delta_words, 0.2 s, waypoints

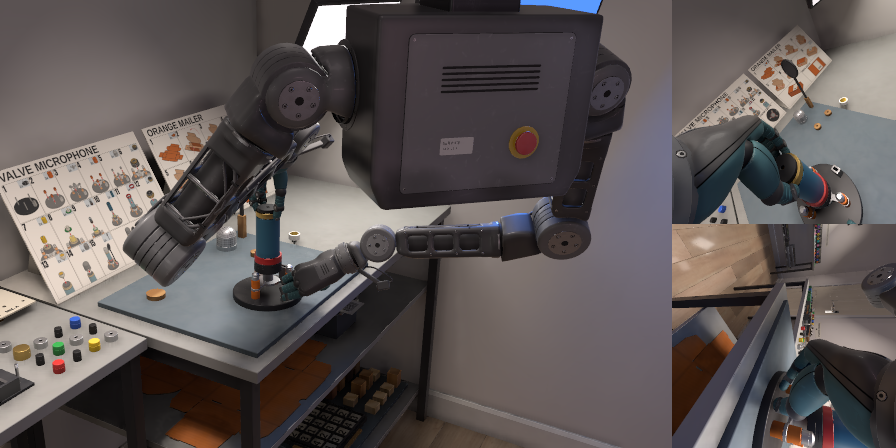R -75 701 1371, -58 62 52, -68 -2 -73, 4, tips 14 33 124, 16 61 125, 6 44 74, -10 40 66. L -125 529 1419, -1 100 0, 64 0 -77, 41, tips 16 -19 124, 24 -75 125, 6 -75 125, -10 -40 61. Base. Camera 738, 1 37 93, 100 -3 0

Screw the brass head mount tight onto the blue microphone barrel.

R right 4 down 13 near 2 tipnear 1 tipright 2 open 1t506498500i502500500m500500499r500500500 L near 2 cw 28 close 15t501484497i499509499m500508498r500500497 B500500500
